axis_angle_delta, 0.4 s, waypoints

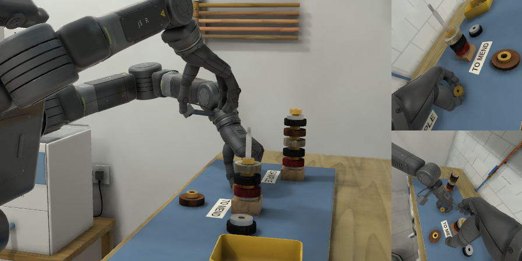R 499 126 1092, -13 15 -98, 72 69 1, 76, tips 15 1 124, 21 92 125, 4 92 125, -12 92 122, -27 93 108. L 554 246 897, 0 0 -100, -81 59 0, 21, tips 14 -28 124, 23 -65 125, 6 -64 125, -10 -43 56, -22 -42 51. Camera 766 -897 1233, -26 95 -18, 96 27 1

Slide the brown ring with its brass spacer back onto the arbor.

right position: -2.6 0.2 -8.7; rotation: -0.43 -0.40 0.81 7.5; thumb: 0.0 0.0 0.0; index: 0.0 0.1 0.0; middle: 0.0 0.0 0.0; ring: 0.0 0.0 0.0; little: 0.0 0.0 0.0
left position: 0.0 0.0 -0.1; rotation: 0.85 0.52 0.08 0.2; gripper: 0.6; thumb: 0.3 -1.5 -0.4; index: -0.1 1.1 -0.3; middle: 0.0 0.4 -0.2; ring: 0.0 0.0 0.0; little: 0.1 0.1 0.0
